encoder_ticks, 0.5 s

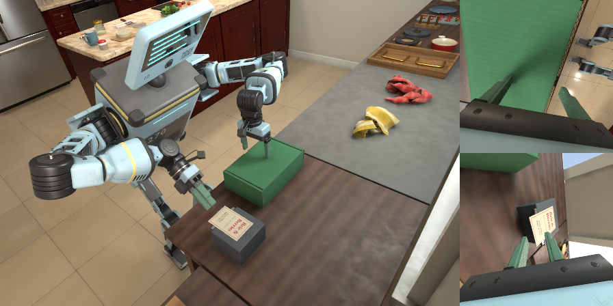R joints 149 44 -119 136 -140 76 14, 532 -176 103, 80 0 -60, 60 1 80, 34. L joints 133 33 -90 109 -84 92 -15, 486 119 93, 6 0 -100, -100 0 -6, 96. Torso joints 317. Base. Camera 1038 -546 803, -56 53 -64, 75 66 -10
3740,2544,697,3596,455,2909,2206,34,3561,2426,1024,3286,1095,3091,1882,96,317,0,0,2048

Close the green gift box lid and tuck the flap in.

3741,2543,697,3595,456,2910,2208,34,3555,2427,1023,3279,1096,3088,1874,110,317,0,0,2048
